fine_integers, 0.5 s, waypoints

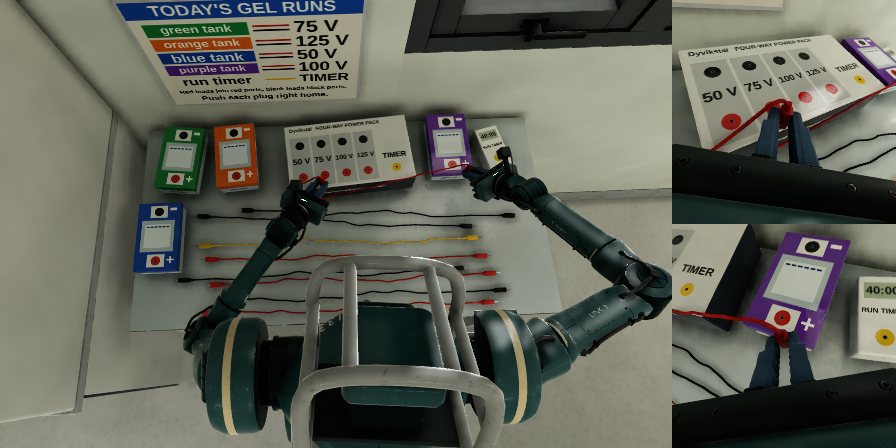R 540 -323 111, 60 37 -71, 53 -85 0, 12. L 509 79 129, 76 -43 -49, -49 -87 0, 12. Base. Camera 60 59 1193, 30 -1 -95, -3 -100 0
53993,-32309,11118,-26205,-7581,-10794,1186,50939,7874,12933,24248,-6452,14245,1188,0,0,0

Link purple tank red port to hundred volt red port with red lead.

53936,-32372,11132,-26202,-7575,-10793,35,49803,6444,13421,24141,-6647,14182,0,-7,1,1
